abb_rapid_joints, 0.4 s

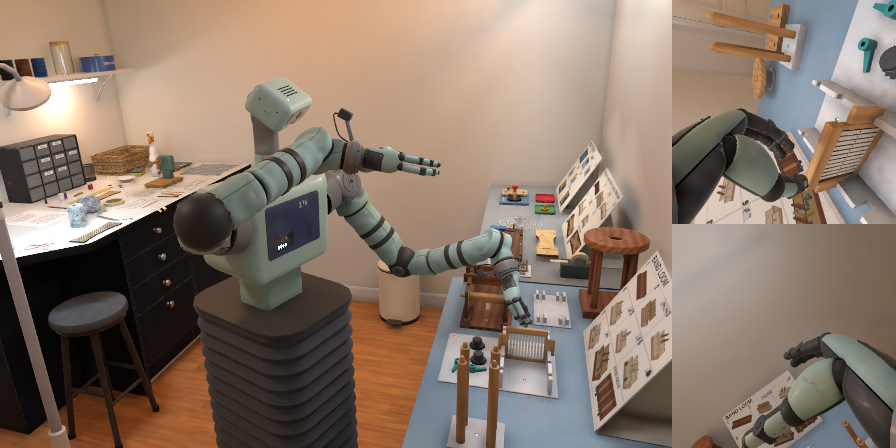R joints 101 61 -55 129 -151 77 -43, 421 14 583, 31 92 -22, 94 -34 -7, 81, tips 13 -10 103, 18 89 104, 3 90 105. L joints 23 23 11 92 75 -90 -57, 551 319 131, 53 19 -83, -34 94 0, 29, tips 13 -19 104, 20 -60 105, 5 -60 105. Torso joints 337. Base. Camera 948 -880 818, -61 73 -33, 78 62 -6
T_ROB_R: MoveAbsJ [100.9,61.4,-54.7,129.5,-151.3,77.3,-42.5], vmax, fine, tool0;
T_ROB_R: g_MoveTo 80.6;
T_ROB_R: Set_thumb [12.6,-10.3,103.3];
T_ROB_R: Set_index [17.8,89.0,104.3];
T_ROB_R: Set_middle [3.4,89.6,105.3];
T_ROB_L: MoveAbsJ [23.3,23.1,11.4,91.5,74.7,-89.7,-56.6], vmax, fine, tool0;
T_ROB_L: g_MoveTo 28.7;
T_ROB_L: Set_thumb [12.8,-19.1,104.1];
T_ROB_L: Set_index [19.7,-60.5,105.2];
T_ROB_L: Set_middle [5.4,-60.2,104.7];
Set_torso [337.1];
Set_base [0.0,0.0,0.0];

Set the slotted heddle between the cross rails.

T_ROB_L: MoveAbsJ [22.3,22.1,11.4,89.7,73.1,-86.7,-59.6], vmax, fine, tool0;
T_ROB_L: g_MoveTo 26.4;
T_ROB_L: Set_thumb [12.8,-21.1,104.1];
T_ROB_L: Set_index [19.6,-58.5,105.3];
T_ROB_L: Set_middle [5.4,-58.2,104.7];
